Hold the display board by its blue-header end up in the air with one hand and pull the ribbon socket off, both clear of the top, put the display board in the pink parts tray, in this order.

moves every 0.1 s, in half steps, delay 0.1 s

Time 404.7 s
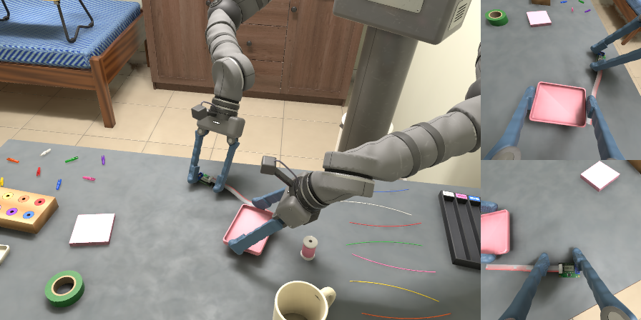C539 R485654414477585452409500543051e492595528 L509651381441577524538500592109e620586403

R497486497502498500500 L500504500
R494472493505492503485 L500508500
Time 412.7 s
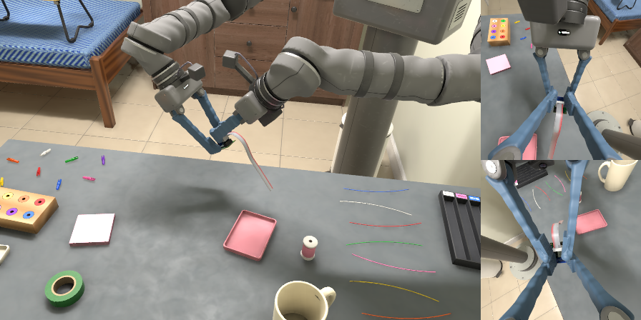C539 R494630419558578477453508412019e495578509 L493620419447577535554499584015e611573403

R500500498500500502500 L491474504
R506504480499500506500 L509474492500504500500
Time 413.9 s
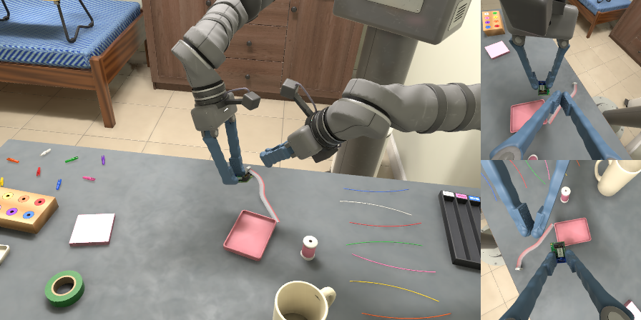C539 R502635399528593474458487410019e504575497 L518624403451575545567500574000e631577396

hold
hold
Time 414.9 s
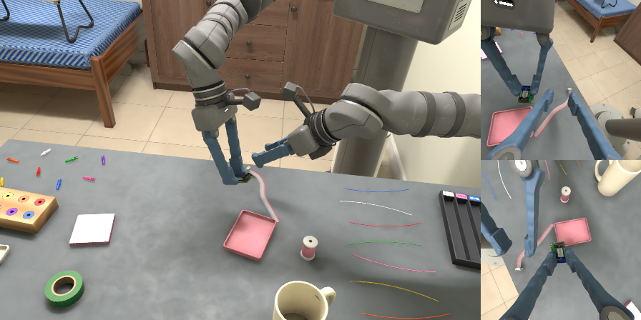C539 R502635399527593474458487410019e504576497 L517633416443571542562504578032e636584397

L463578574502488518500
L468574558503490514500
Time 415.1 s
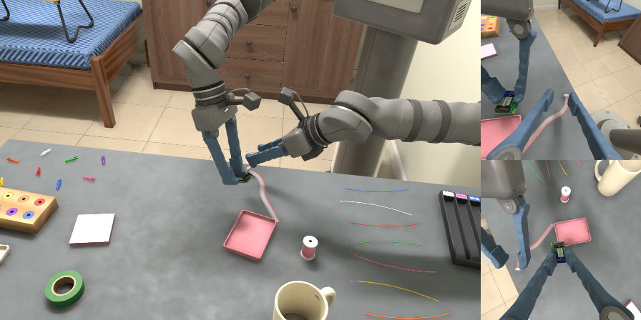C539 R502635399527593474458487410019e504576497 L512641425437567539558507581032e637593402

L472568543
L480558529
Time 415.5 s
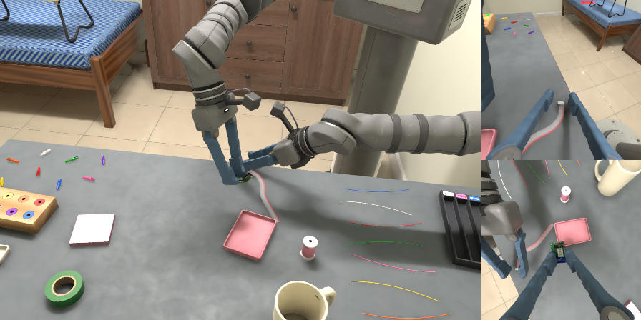C539 R502635399527593474458487410019e504576497 L509650430433564538555508583032e636599406

L497518503
hold
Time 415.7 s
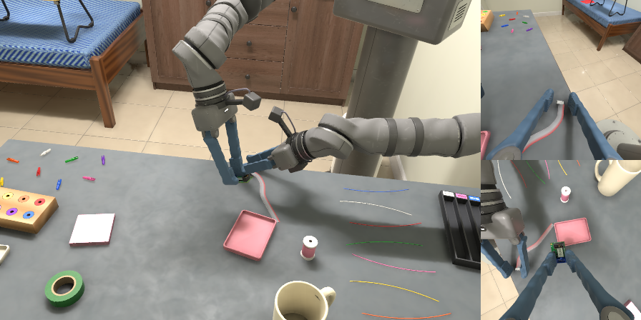C539 R502635399527593474458487410019e504576497 L508653431433564538555508583032e635601407

hold
L500500500500500500468
hold
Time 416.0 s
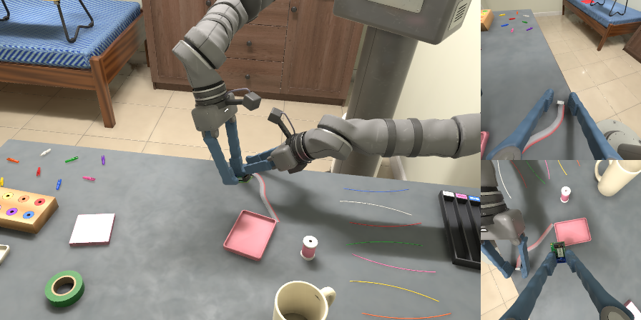C539 R502635399527593474458487410019e504576497 L508654431433564538555508583032e634601408

hold
hold
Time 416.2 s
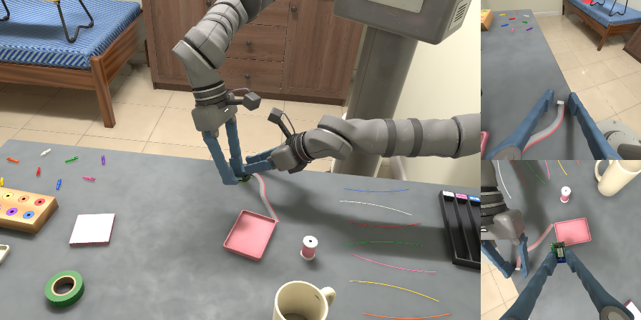C539 R502635399527593474458487410019e504576497 L508654431433564538555508583013e634601408

hold
hold
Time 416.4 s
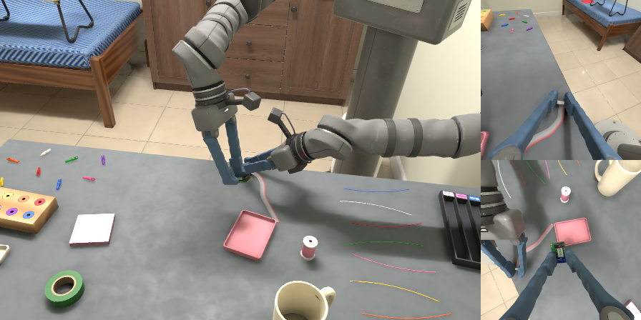C539 R502635399527593474458487410019e504576497 L508654431433564538555508583013e634601408

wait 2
R507502486499498506500 L504484499
R512506471499498515500 L510466498498496500500
R521512457499496523500 L521448491498490500500
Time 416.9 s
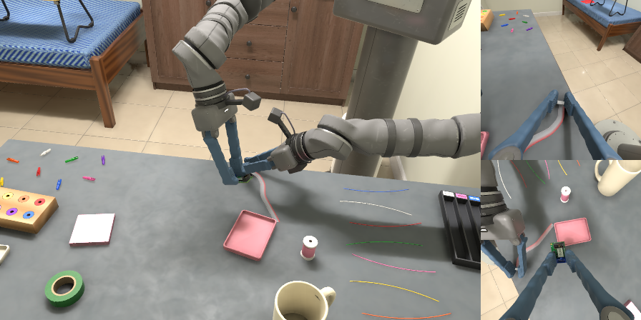C539 R502635399527593474459487410019e504576497 L508653431433564538555508583013e635601407

R524516450498496529500 L535444482500484500500
R525524445497496531500 L550452467502480500500
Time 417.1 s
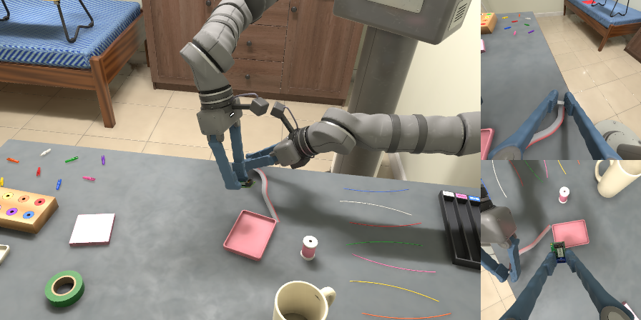C539 R505637394520594474461483409019e509574492 L510648430432564535552509585013e639598404

R525530445497494531500 L562468456502476500500
R520540453497494531500 L563492450500476500500
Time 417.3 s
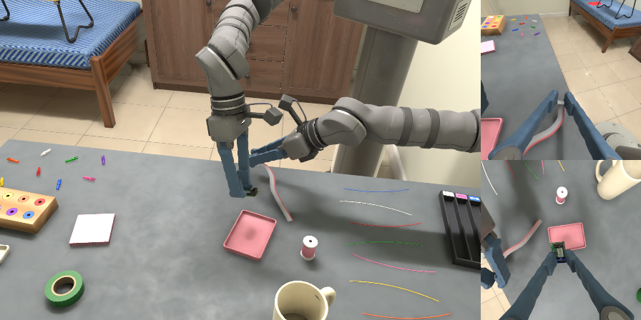C539 R506638391514596474463480409019e511574490 L513645428430564532548509587013e642597403

R516546462498494529500 L555512453500478500500
R511548473498496527500 L541530463500484500500
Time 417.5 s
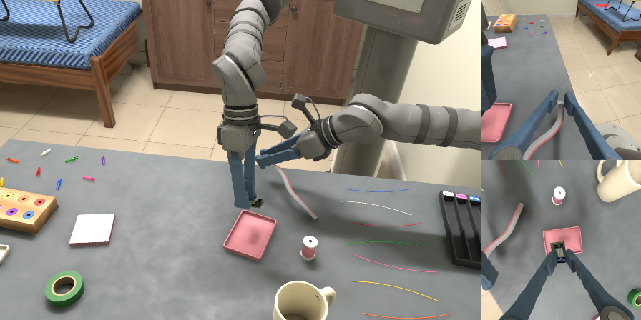C539 R508641387506596473467477408019e517573486 L519643424428564527542509591013e649596402

R506546482499496523500 L529540471500488502500
R502540491499498516500 L516544480
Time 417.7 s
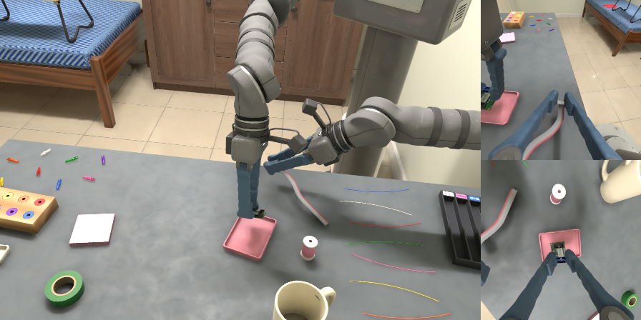C539 R510646383497596473471473408019e523575483 L524646420427564522536509593013e655597402

R499536496 L506542489500496500500
R502530500 L501532494
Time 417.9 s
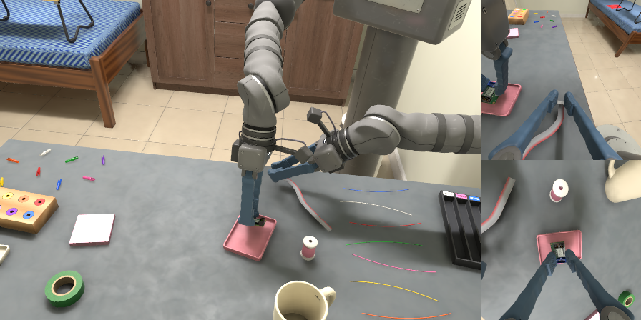C539 R510649383493596473473472408019e524575483 L525649419426564521534509594013e656598403

R500524500 L498526498
hold
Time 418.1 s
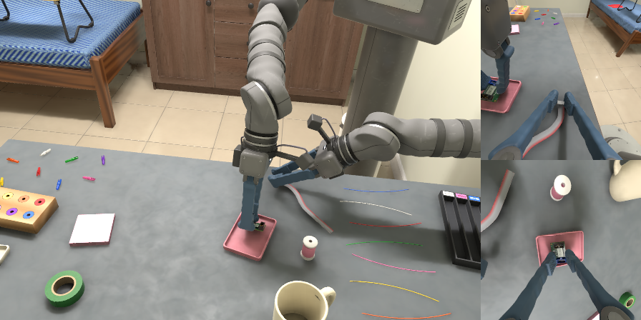C539 R510652383492596473474472408019e526576482 L525652418426564521534509594013e656599404

R500506500 L498508500
hold
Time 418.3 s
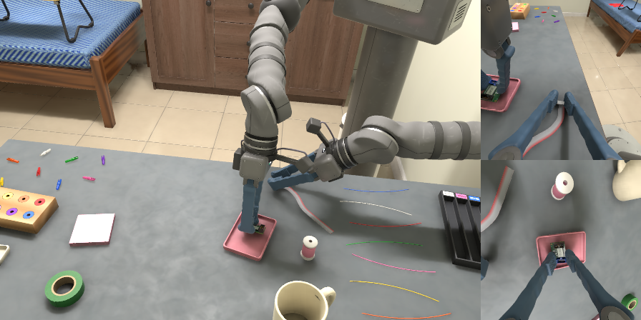C539 R510653383492596473473472408019e527576482 L525654418426564521534509594013e656600404

hold
hold
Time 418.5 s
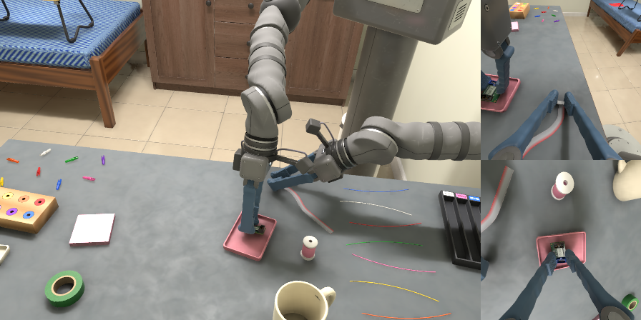C539 R510654383492596473473472408019e527577482 L525654418426564520534509594013e656600404

R500500500500500500510 L500500500500500500514
R500500500500500500509
hold
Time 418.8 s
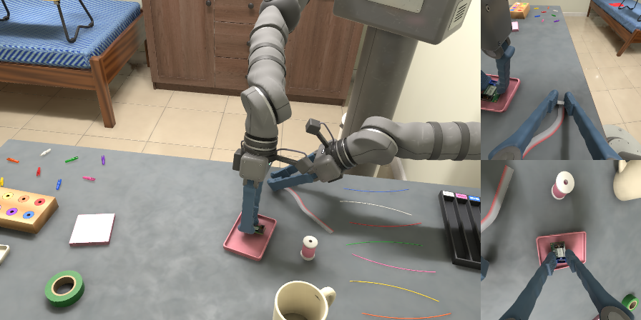C539 R510654383492596473473472408019e527577482 L525654418426564520533509594013e656600404

hold
hold
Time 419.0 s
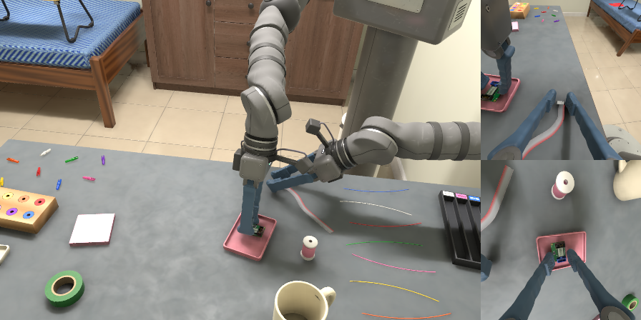C539 R510654383492596473473472408029e527577482 L525654418426564520533509594027e656600404

hold
R500496500 L500496500
R501478506 L503478497
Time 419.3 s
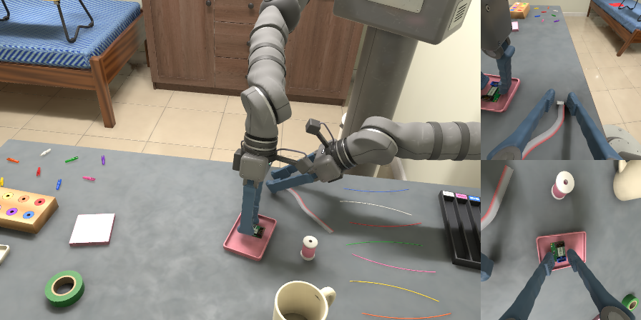C539 R510654383492596473473472408028e527577482 L525654418426564520533509594027e656600404

R501456512 L507454492
R497432525 L515428483500504500500
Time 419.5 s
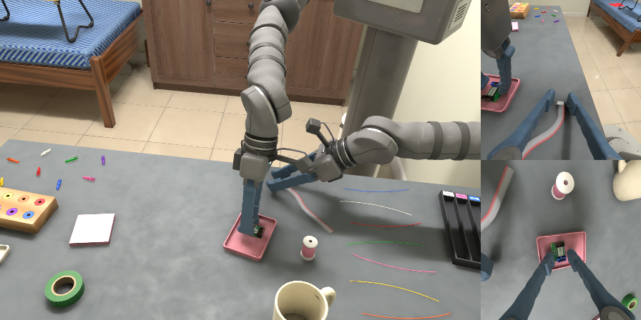C539 R510653383492596473474472408028e526577483 L525653418426564520533509594027e656600404

R491418535500500500536e419484544 L521414475500506500538
R484416540 L529414463500510500500
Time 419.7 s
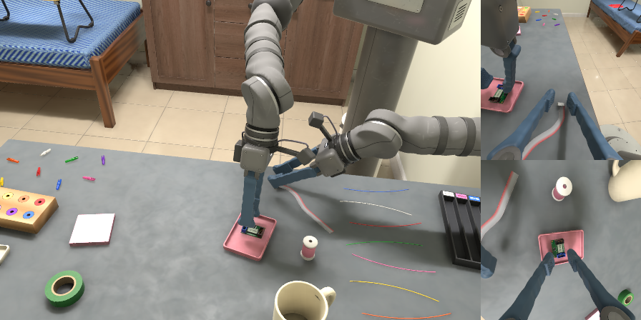C539 R510648385491596473474471408028e520577485 L526648417426564521534509594027e657597402

R478420542 L532422460500512500500
R476434540 L532436458500512500500
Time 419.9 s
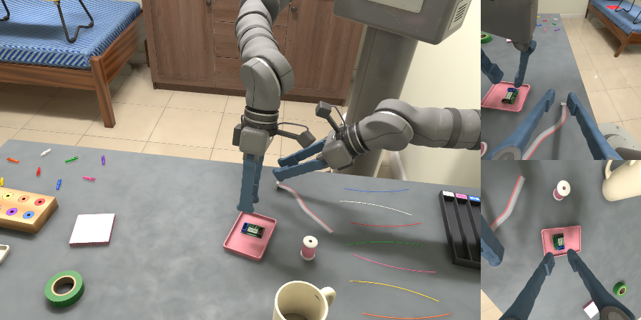C539 R509640388491596472474471408028e513575490 L528640414426564522536509593027e659592400

R475446536 L529450463500510500500
R483468524 L519470475
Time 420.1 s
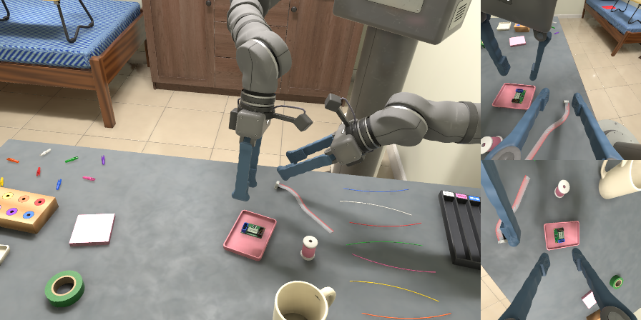C539 R507634391491596472474471408062e508573493 L531634410427564525539509592063e662588398

R490484510 L510484488
R498496502
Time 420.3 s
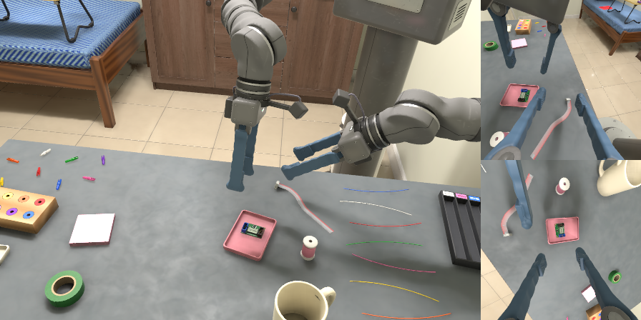C539 R505630394491596472474471408064e505572495 L533630408428564526541509591065e663586397

hold
hold
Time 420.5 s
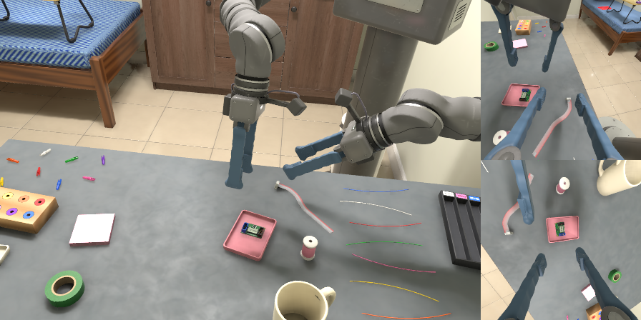C539 R504630394491596473473471408064e504572495 L533630407428564526541509591065e664586397

hold
hold
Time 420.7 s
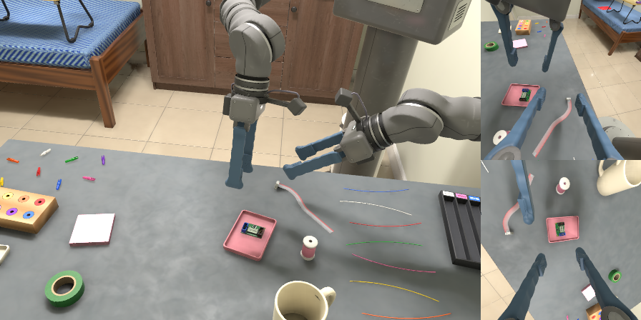C539 R505630394491596473474471408064e504572495 L533630407428564527541509591065e664586397

hold
hold
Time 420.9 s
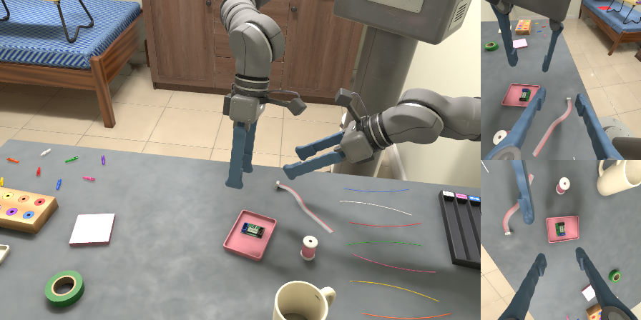C539 R505630394491596473474471408064e504572495 L533630407428564526541509591065e664586397

hold
hold
